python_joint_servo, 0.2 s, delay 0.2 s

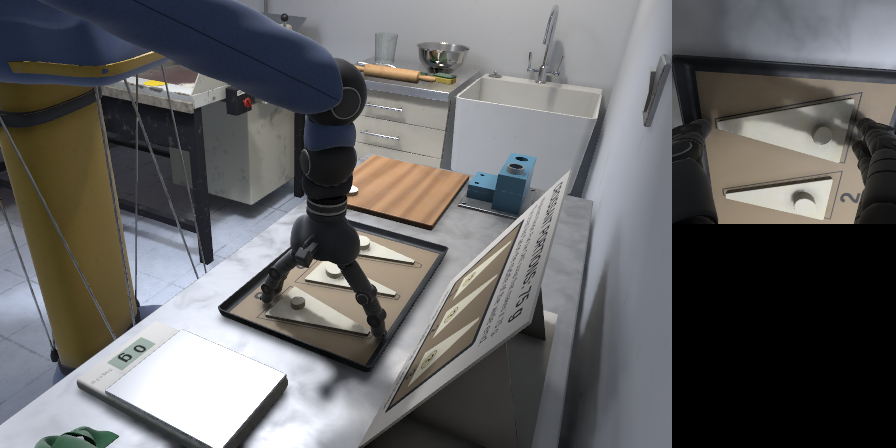R joints 89 60 -116 95 -64 -3 -39, 709 -509 23, 0 0 -100, -96 28 1, 152, tips 0 -101 171, 15 99 173, -15 100 172. Torso joints 843. Camera 839 -1181 549, -15 87 -47, 98 19 4
arm.servo_j([1.556, 1.045, -2.022, 1.665, -1.111, -0.051, -0.676])
arm.gripper.move(0.152)
arm.move_thumb(0.000, -0.101, 0.171)
arm.move_index(0.015, 0.099, 0.173)
arm.move_middle(-0.015, 0.100, 0.172)
torso.move(0.843)

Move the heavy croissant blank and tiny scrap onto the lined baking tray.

arm.servo_j([1.559, 1.047, -2.020, 1.667, -1.115, -0.051, -0.676])
arm.move_middle(-0.015, 0.101, 0.172)
